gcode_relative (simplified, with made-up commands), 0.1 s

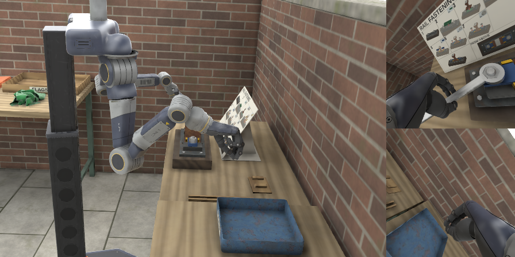R 423 -435 292, 34 -23 -91, 94 4 34, 0, tips 15 44 124, 24 51 125, 5 50 125, -10 41 60, -21 40 54. L 483 440 119, 0 1 -100, -99 -15 0, 15, tips 15 -33 124, 24 -62 126, 6 -63 124, -10 -41 58, -21 -40 52. Base. Camera -32 -1515 820, 26 90 -36, 96 -26 5

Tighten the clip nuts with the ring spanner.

T1 G91 G1 X0.0 Y0.0 Z0.0 A0.0 B0.0 C0.0 S0.6
T2 G91 G1 X-0.8 Y-1.2 Z-0.9 A-0.7 B0.2 C0.0 S0.3
